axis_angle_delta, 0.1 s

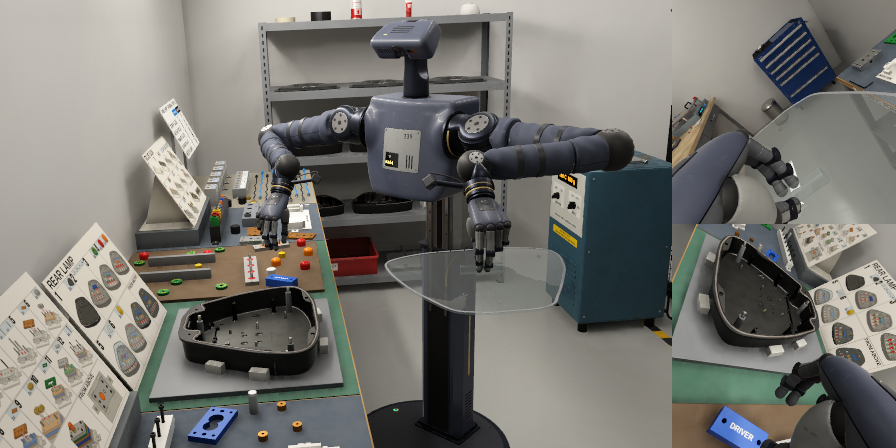R 372 -244 142, 0 0 -100, 95 31 0, 43, tips 15 18 125, 24 76 125, 6 76 126, -10 40 66, -21 39 60. L 429 446 246, 13 14 -98, -68 -71 -19, 7, tips 16 -35 124, 24 -58 125, 7 -57 126, -10 -43 56, -22 -42 51. Base. Camera 1560 1123 734, -69 -66 -29, -68 73 -4

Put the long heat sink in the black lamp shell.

right position: -0.1 0.0 0.0; rotation: 0.74 -0.63 0.22 0.1; gripper: 4.3; thumb: 0.0 0.0 0.0; index: 0.0 0.1 0.1; middle: 0.0 0.1 0.0; ring: 0.0 0.0 0.0; little: 0.0 0.0 0.0
left position: -0.1 -0.1 0.2; rotation: 0.63 -0.78 -0.04 0.1; gripper: 0.0; thumb: 0.2 -2.0 -0.7; index: -0.2 0.8 -0.3; middle: -0.1 1.0 -0.5; ring: 0.0 0.0 0.0; little: 0.1 0.1 0.1
base: 0.0 0.0 0.0
